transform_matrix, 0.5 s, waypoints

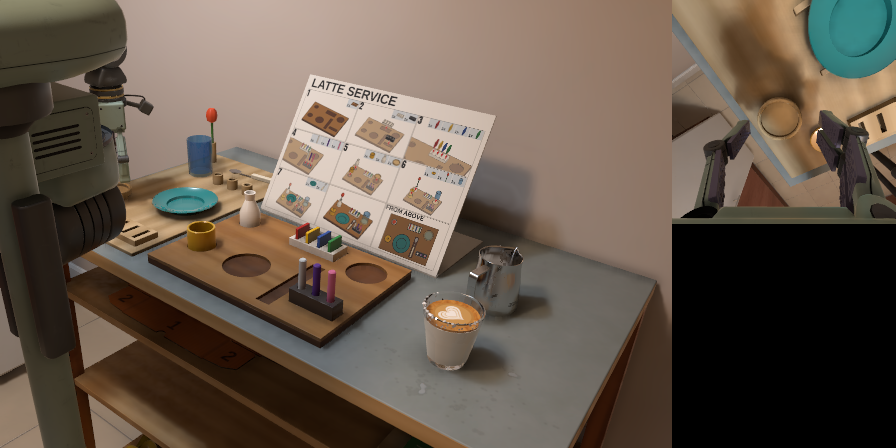R 556 368 71, 0 -1 -100, -50 -86 1, 84. Base. Camera -167 -689 546, 74 51 -43, 59 -81 6
matrix: 0.865 -0.503 -0.001 0.556 -0.503 -0.865 -0.007 0.368 0.003 0.006 -1.000 0.071; gripper: 0.084
base: 0.000 0.000 0.000

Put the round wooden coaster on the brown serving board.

matrix: 0.865 -0.502 0.001 0.555 -0.502 -0.865 0.001 0.377 0.000 -0.002 -1.000 0.060
